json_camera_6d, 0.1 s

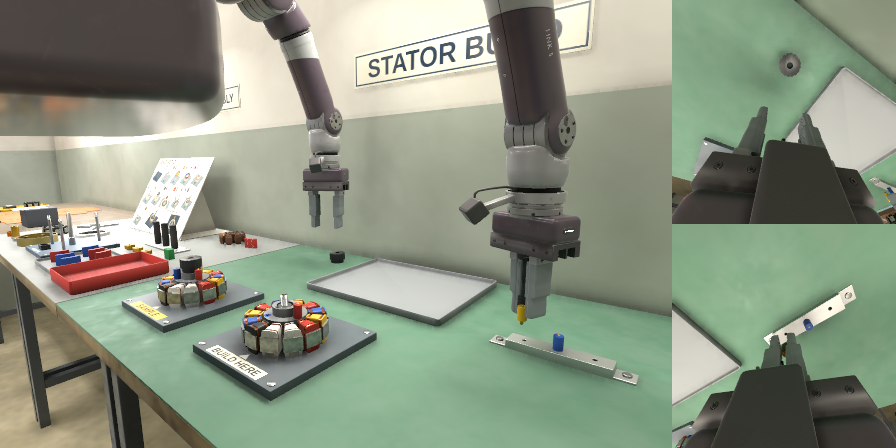R 255 107 524, 3 99 17, 42 14 -90, 10. L -21 -4 911, 2 99 16, 92 4 -38, 46. Base. Camera 259, -2 -99 -17
{"right": {"position": [0.255, 0.107, 0.524], "rotation": [0.909, -0.094, 0.405, 0.415, 0.144, -0.898], "gripper": 0.010}, "left": {"position": [-0.021, -0.004, 0.911], "rotation": [0.386, -0.156, 0.909, 0.922, 0.044, -0.384], "gripper": 0.046}, "base": [0.000, 0.000, 0.000]}

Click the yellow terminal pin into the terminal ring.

{"right": {"position": [0.219, 0.091, 0.527], "rotation": [0.870, -0.105, 0.482, 0.493, 0.135, -0.859], "gripper": 0.000}, "left": {"position": [-0.021, -0.005, 0.912], "rotation": [0.386, -0.156, 0.909, 0.922, 0.044, -0.384], "gripper": 0.046}, "base": [0.000, 0.000, 0.000]}
